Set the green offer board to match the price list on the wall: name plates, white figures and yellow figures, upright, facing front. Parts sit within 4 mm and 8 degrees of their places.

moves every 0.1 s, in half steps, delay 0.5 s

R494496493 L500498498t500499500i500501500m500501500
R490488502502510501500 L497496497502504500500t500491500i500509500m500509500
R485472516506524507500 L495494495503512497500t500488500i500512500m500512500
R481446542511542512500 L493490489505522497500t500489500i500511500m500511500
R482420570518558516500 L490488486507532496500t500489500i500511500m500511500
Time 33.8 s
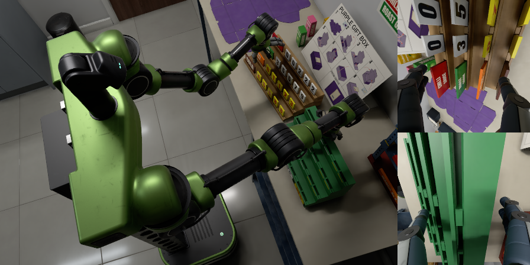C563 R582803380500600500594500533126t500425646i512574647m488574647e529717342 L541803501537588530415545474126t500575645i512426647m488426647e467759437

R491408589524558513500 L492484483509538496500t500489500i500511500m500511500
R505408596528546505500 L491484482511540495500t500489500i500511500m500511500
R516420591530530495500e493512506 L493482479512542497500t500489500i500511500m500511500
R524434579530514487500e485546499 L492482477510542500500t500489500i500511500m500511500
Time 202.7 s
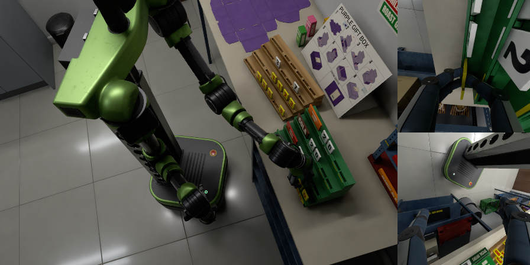C563 R461819327493587549464452580126t500425646i512574647m488574647e412800377 L557815343507596473596500527001t500510645i512492647m488491646e483770421

hold
L499500502
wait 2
Lt500491496i500509496m500508496
L497498503t500497499i500503499m500503499
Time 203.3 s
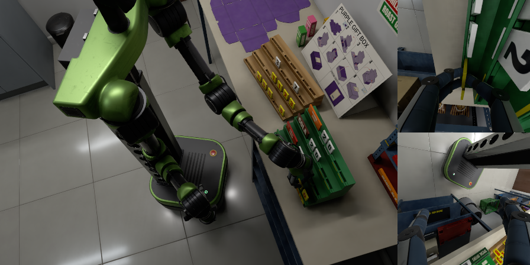C563 R461819327493587549464452580126t500425646i512574647m488574647e412800376 L557815343507596473596500527001t500510645i512492647m488491646e483770421

L497496503t500501500i500499500m500499500
L496488501t500502500i500498500m500498500
L497470503t500503500i500497500m500497500
L495448505t500499500i500500499m500500499
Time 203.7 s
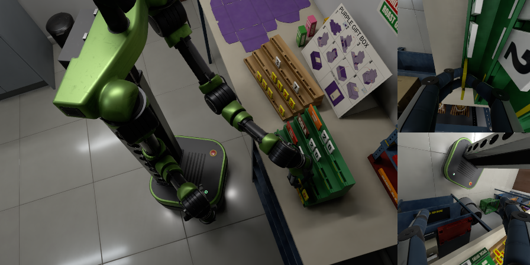C563 R461819327493587549464452580126t500425646i512574647m488574647e412800376 L557815343507596473596500527001t500510645i512492647m488491646e483770421

L488436528t500504500i500495500m500496500
L477440555500498500500t500505500i500493500m500495500
L463456592502498500500
L453472617501496498500
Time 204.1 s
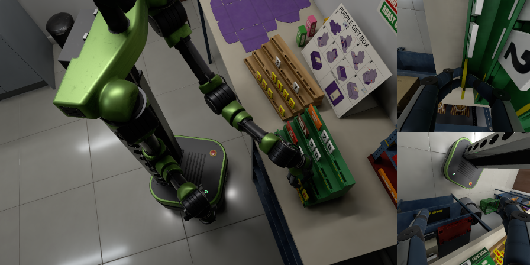C563 R461819327493587549464452580126t500425646i512574647m488574647e412800376 L557815343507596473596500527005t500512645i512490647m488489646e483770421

L446488633
L443498638501496498500
L446504639501496498500
L448506641501496498500
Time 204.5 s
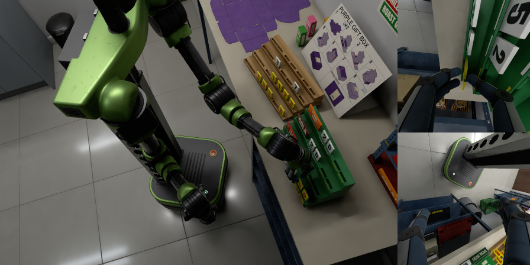C563 R461819327493587549464452580126t500425646i512574647m488574647e412800377 L555805348507596473596500528014t500516645i512485647m488486646e482772423

L455508643501496498500
L459508644501496498500
L464508645501496498500
L468508646503496497500
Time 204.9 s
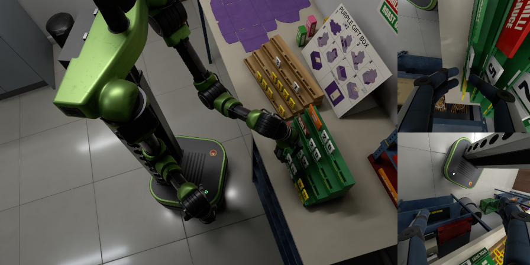C563 R461819327493587549464452580126t500425646i512574647m488574647e412800376 L547803366509596474596499529017t500518645i512483647m488484646e474785436

L472508647503496497500
L478510645503494497500
L483510646
L485510646501496498500
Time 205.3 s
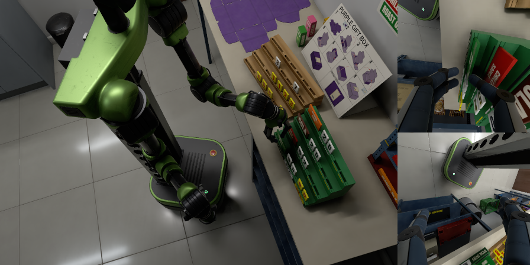C563 R461819327493587549464452580126t500425646i512574647m488574647e413800376 L539804393512596474595497532017t500518645i512483647m488484646e464794452

L489508647501496498500
L489508647501496498500
L491510646501496498500
L492512644501496498500
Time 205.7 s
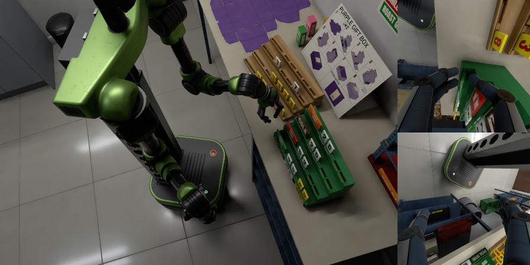C563 R461819327493587549464452580126t500425646i512574647m488574647e413800376 L536806417514596476594495534017t500518645i512483647m488484646e454799466

L492514636503496497500
L493514623
L493518597
L494518569
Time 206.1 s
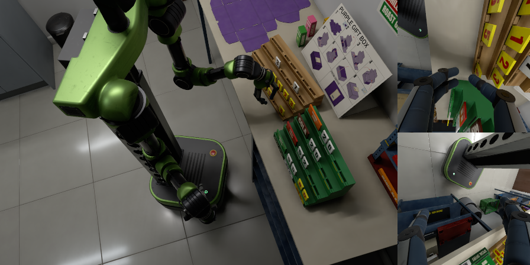C563 R461819327493587549464452580126t500425646i512574647m488574647e413800376 L534807442516596476593494536017t500518645i512483647m488484646e442800475

L495516538
hold
hold
hold
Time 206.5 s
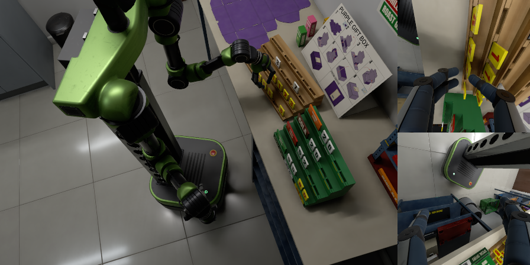C563 R461819327493587549464452580126t500425646i512574647m488574647e413800376 L534810464517596477592493538017t500518645i512483647m488484646e434800477

hold
hold
hold
hold
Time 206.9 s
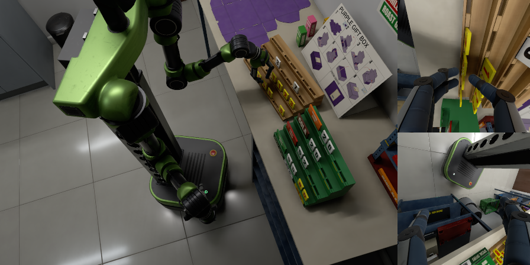C563 R461819327493587549464452580126t500425646i512574647m488574647e413800376 L533812471517596478592492538017t500518645i512483647m488484646e431800476

hold
L500516500
L502532500
L502544500
L500542500
L498528500
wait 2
Lt500497501i500505500m500503501
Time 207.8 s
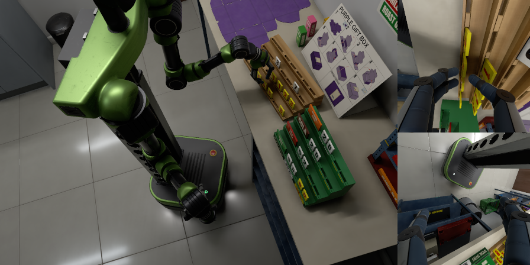C563 R461819327493587549464452580126t500425646i512574647m488574647e413800376 L534814471517596478592492538017t500518645i512483647m488484646e430800476

Lt500496501i500506500m500504501
L498500500t500495500m500504500
Lt500494500i500506500m500506500
Lt500494500i500506500m500506500
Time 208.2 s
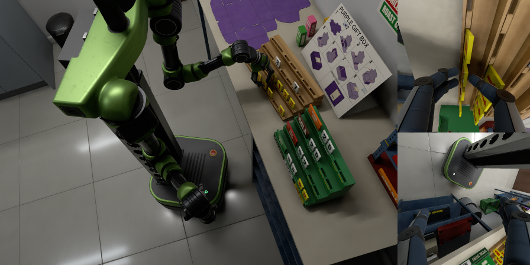C563 R461819327493587549464452580126t500425646i512574647m488574647e413800376 L534820471517596478592492538017t500518645i512483647m488484646e428799476

Lt500494500i500506500m500506500
Lt500498499i500502499m500502499
Lt500493496i500505497m500505497
Lt500488493i500509495m500509495
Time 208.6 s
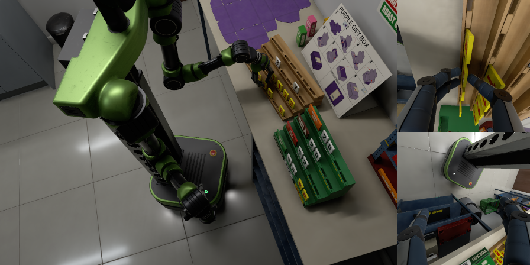C563 R461819327493587549464452580126t500425646i512574647m488574647e413800376 L534820471517596478592492538011t500515646i512487647m488486647e428799476

Lt500485493i500511495m500511495
Lt500487494
Li500511495
hold
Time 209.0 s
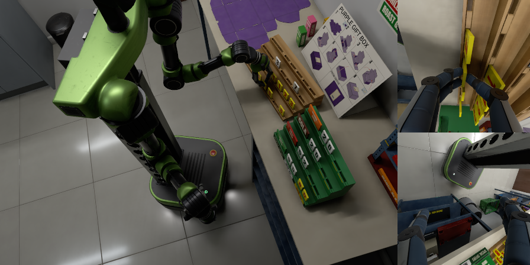C563 R461819327493587549464452580126t500425646i512574647m488574647e413800376 L534820471517596478592492538003t500511647i512491648m488490648e428799476

hold
L498494500
L498476500
L498450499
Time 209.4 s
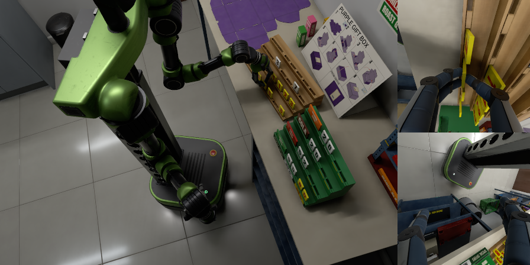C563 R461819327493587549464452580126t500425646i512574647m488574647e413800376 L534820471517596478592492538001t500509645i512491647m488491646e428799476

L498418492
L499394480498502500500
L501388454
L507394426496502501500
L510416397496504501500
L513438377497504503500
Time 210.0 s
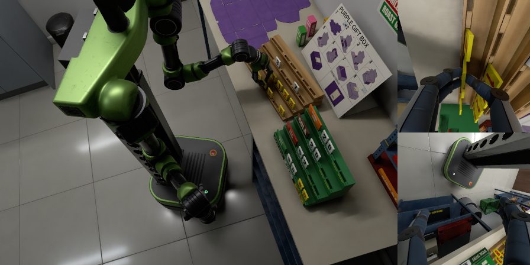C563 R461819327493587549464452580126t500425646i512574647m488574647e413800376 L534817471517596478592492538001t500509645i512491647m488491646e429800476

L514462367497504503500
L517478362497504503500
L517492360494504501500
L519498359494504501500
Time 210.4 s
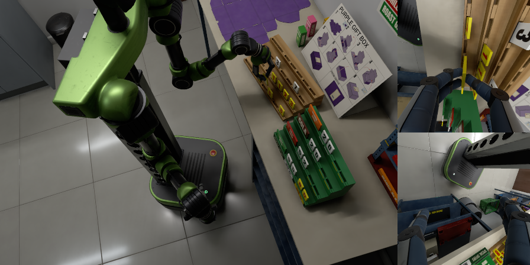C563 R461819327493587549464452580126t500425646i512574647m488574647e413800376 L534802466517596477592492537001t500509645i512491647m488491646e440800476

L519502359494504501500
L519502359494506501500
L519504359
L521502361494506501500
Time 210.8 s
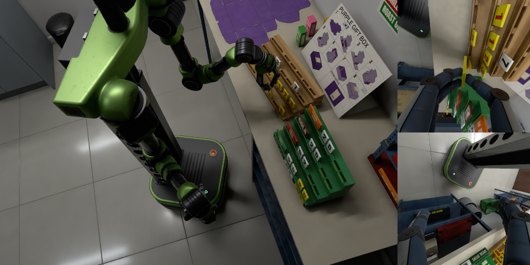C563 R461819327493587549464452580126t500425646i512574647m488574647e413800376 L537792443515596475593494535001t500509645i512491646m488491646e453799472

L524502362
L526502362494504501500
L530502363494504501500
L532500364494504501500
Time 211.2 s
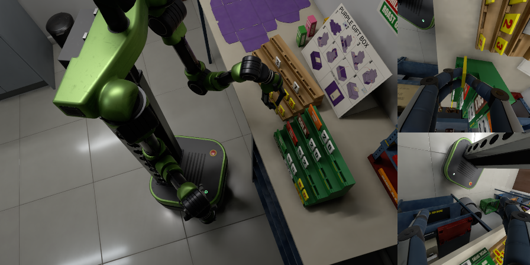C563 R461819327493587549464452580126t500425646i512574647m488574647e413800376 L540792419514595472594496533001t500509645i512491646m488491646e462797463

L539498365494504501500
L542498368494504501500
L550496370496504501500
L557494373496504501500
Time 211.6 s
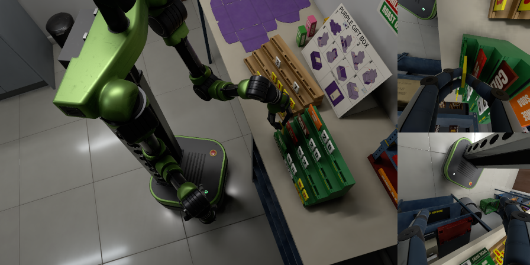C563 R461819327493587549464452580126t500425646i512574647m488574647e413800376 L543792395512595470595498531001t500509645i512491646m488491646e469793452

L567494378496504501500
L573494385496504501500
L575500393
L567508405496502501500
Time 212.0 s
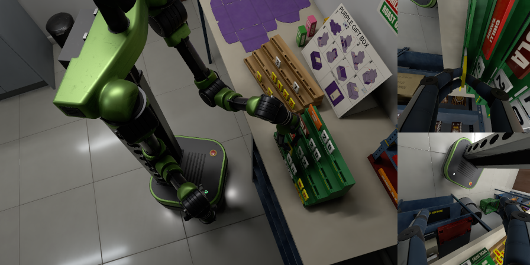C563 R461819327493587549464452580126t500425646i512574647m488574647e412800376 L549793371510594467596500529001t500509645i512491646m488491646e476785439

L551518430
L535526456
L518520481
hold
